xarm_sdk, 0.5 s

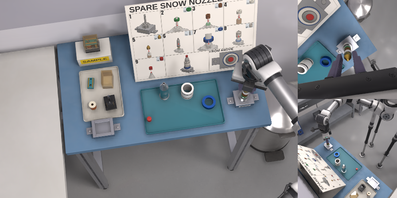R 718 -277 963, 0 0 -100, -57 -82 0, 27. Camera 218 137 2465, 35 -6 -94, -28 -96 -4
arm.set_servo_cartesian([718.0, -276.9, 962.8, 179.9, 0.0, -34.9])
arm.set_gripper_position(207)

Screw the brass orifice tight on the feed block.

arm.set_servo_cartesian([717.9, -277.3, 962.1, 180.2, -0.1, 27.4])
